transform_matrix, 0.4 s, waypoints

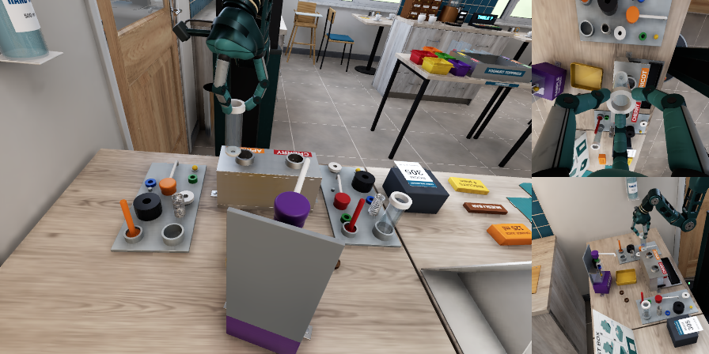R 385 -59 279, 1 -1 -100, -86 51 -1, 37, tips 0 -25 152, 24 14 152, -24 14 152. Base. Camera 898 -80 505, -77 15 -62, 12 99 10
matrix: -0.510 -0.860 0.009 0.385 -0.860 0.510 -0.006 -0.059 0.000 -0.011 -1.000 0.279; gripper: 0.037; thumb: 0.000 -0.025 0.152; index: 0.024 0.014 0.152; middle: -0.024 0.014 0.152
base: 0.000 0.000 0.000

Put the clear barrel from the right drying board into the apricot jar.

matrix: -0.414 -0.910 0.003 0.360 -0.910 0.414 0.004 -0.030 -0.005 -0.001 -1.000 0.271; gripper: 0.022; thumb: 0.000 -0.002 0.141; index: -0.003 -0.002 0.136; middle: 0.004 -0.003 0.136
